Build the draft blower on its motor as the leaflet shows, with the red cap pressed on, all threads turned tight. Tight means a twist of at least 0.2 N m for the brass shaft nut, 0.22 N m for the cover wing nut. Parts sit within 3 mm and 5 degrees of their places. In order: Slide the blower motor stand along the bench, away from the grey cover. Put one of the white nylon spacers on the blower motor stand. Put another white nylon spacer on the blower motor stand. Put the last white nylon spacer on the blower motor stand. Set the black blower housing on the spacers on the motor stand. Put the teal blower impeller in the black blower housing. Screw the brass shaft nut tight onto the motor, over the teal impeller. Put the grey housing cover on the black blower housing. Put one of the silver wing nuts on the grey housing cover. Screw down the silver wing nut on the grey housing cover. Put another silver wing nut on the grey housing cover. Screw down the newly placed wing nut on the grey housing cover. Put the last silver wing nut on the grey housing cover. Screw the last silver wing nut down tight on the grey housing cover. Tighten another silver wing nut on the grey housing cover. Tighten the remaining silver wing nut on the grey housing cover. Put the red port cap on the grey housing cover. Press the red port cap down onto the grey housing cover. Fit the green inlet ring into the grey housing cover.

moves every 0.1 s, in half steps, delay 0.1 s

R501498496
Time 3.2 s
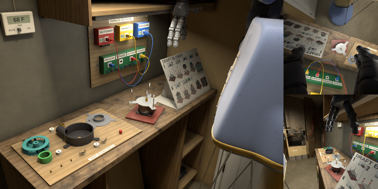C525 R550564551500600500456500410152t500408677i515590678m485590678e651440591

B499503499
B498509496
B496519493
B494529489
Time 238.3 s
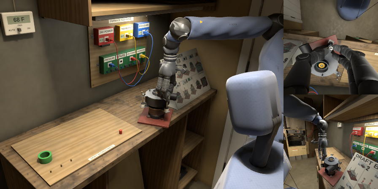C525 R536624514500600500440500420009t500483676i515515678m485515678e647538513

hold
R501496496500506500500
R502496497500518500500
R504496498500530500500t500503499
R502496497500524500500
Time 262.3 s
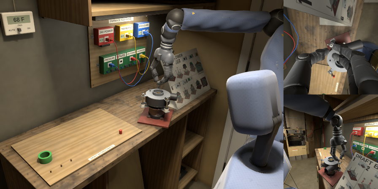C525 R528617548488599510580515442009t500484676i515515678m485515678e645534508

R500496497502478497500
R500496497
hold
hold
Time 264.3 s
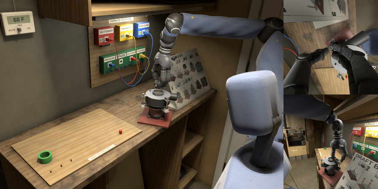C525 R527623549488599510551515416009t500483676i515515678m485515678e646543518

R500496503494556505500
R502496501494554505500
R502498501495534504500t500500501
R501498498
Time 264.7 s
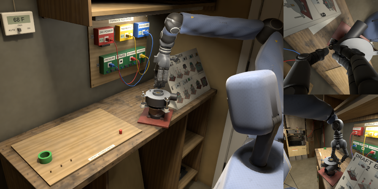C525 R527623549488599510518512402009t500483676i515515678m485515678e645545520

Rt500500501
Ri500499500
R502498497500504500500
R504498498499518502500e500502500
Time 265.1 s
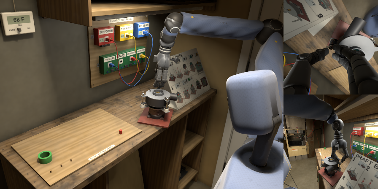C525 R527623549488599510513512402009t500484677i515516678m485515678e645545520

R503498500496528502500
R503498500497522500500
hold
R502500497
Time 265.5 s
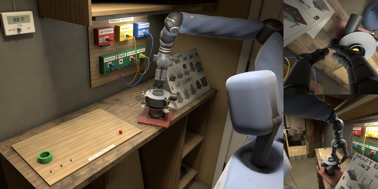C525 R527623550488599510499511401009t500484677i515516679m485515678e645545520

Ri500498499
R502500497499504502500
R504500498496516502500
R503500500496526502500
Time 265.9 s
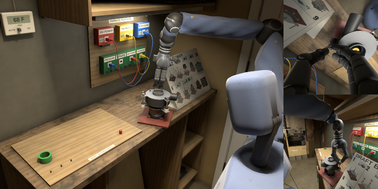C525 R527623550488599511497510401009t500484677i515515678m485515678e645545520

R503500500497522500500i500498499
Rt500499500
hold
hold
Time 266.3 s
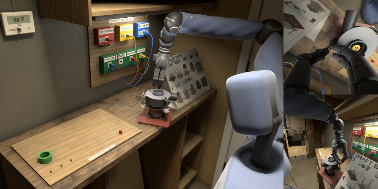C525 R527623550488599511485509401009t500484677i515516679m485515678e645545521

R502500497496516502500t500499500
R504500498495530504500i500497498e504508505
R504500498496524502500
hold
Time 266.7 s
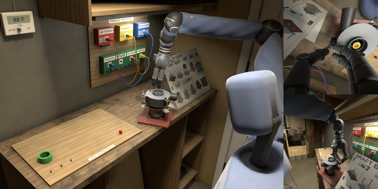C525 R527623550488599510473507404009t500484676i515516678m485515678e645546521

hold
R502500497498516503500
R504500498495530504500t500501500m500499500
R504500498496524502500t500505499i500496499m500497499
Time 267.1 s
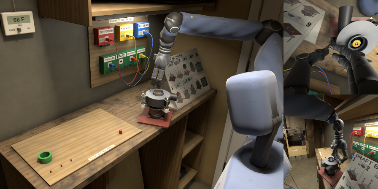C525 R527623550488599511465506406009t500484676i515516678m485515678e645546521

Rt500508497i500493498m500494498
hold
hold
R502500497496518502500t500504499i500494498m500500501
